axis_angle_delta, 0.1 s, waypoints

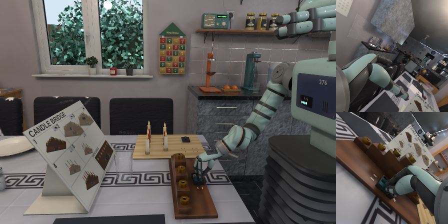R 476 -3 37, 24 0 -97, 97 1 24, 0, tips 13 34 104, 20 41 105, 5 40 103. L 451 356 506, 85 -51 -15, -52 -85 -4, 81, tips 13 10 103, 18 -89 104, 3 -89 105. Base. Camera 637 672 464, -5 -96 -26, -100 5 2

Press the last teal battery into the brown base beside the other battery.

right position: 0.2 -0.1 -1.7; rotation: 0.25 0.97 0.01 0.7; thumb: 0.1 0.7 -0.2; index: -0.1 -0.3 -0.1; middle: 0.0 -0.2 0.0
left position: 0.3 0.0 -0.1; rotation: 0.54 0.80 0.27 0.2
base: 0.0 0.0 0.0
